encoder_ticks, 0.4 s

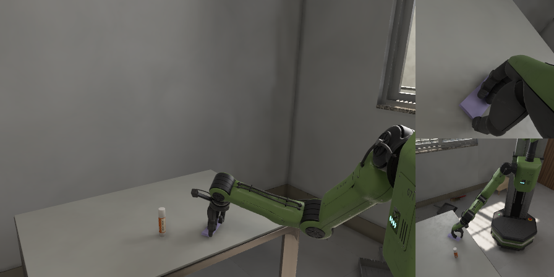R joints 21 32 86 -95 80, 523 -457 488, 12 10 -99, 8 -99 -9, 29, tips 15 25 124, 24 69 126, 6 68 125, -10 40 66. Torso joints 346. Camera 351 538 1101, 18 -94 -27, -98 -19 1
2283,2407,3025,962,2955,29,15,25,124,24,69,126,6,68,125,-10,40,66,346

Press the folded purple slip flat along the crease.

2285,2411,3072,900,2972,30,15,24,125,24,69,126,6,69,126,-10,40,65,346
